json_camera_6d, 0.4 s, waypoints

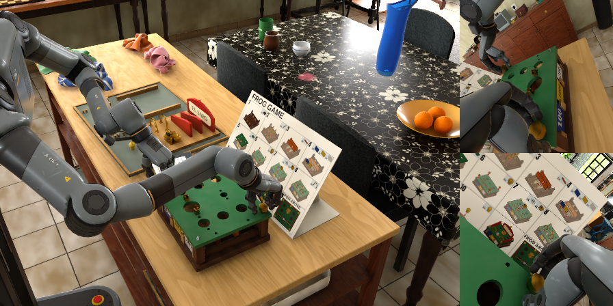R 89 148 1265, -1 83 56, 83 -31 46, 32, tips 17 23 123, 26 71 124, 6 71 124, -13 40 67. L -209 84 1354, 0 82 57, -87 -29 41, 32, tips 17 -23 124, 26 -71 125, 6 -71 125, -13 -40 67. Base. Camera 983, -1 -82 -58
{"right": {"position": [0.089, 0.148, 1.265], "rotation": [-0.554, -0.471, 0.687, 0.833, -0.307, 0.461], "gripper": 0.032, "thumb": [0.017, 0.023, 0.123], "index": [0.026, 0.071, 0.124], "middle": [0.006, 0.071, 0.124], "ring": [-0.013, 0.040, 0.067]}, "left": {"position": [-0.209, 0.084, 1.354], "rotation": [-0.496, 0.499, -0.710, -0.868, -0.285, 0.406], "gripper": 0.032, "thumb": [0.017, -0.023, 0.124], "index": [0.026, -0.071, 0.125], "middle": [0.006, -0.071, 0.125], "ring": [-0.013, -0.040, 0.067]}, "base": [0.000, 0.000, 0.000]}

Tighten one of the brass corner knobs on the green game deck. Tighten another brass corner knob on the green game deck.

{"right": {"position": [0.092, 0.148, 1.262], "rotation": [-0.968, -0.142, 0.209, 0.253, -0.552, 0.795], "gripper": 0.032, "thumb": [0.017, 0.022, 0.123], "index": [0.025, 0.071, 0.124], "middle": [0.006, 0.071, 0.124], "ring": [-0.013, 0.041, 0.066]}, "left": {"position": [-0.207, 0.084, 1.354], "rotation": [0.245, 0.561, -0.791, -0.969, 0.147, -0.196], "gripper": 0.032, "thumb": [0.017, -0.022, 0.123], "index": [0.025, -0.071, 0.125], "middle": [0.006, -0.071, 0.125], "ring": [-0.013, -0.040, 0.067]}, "base": [0.000, 0.000, 0.000]}
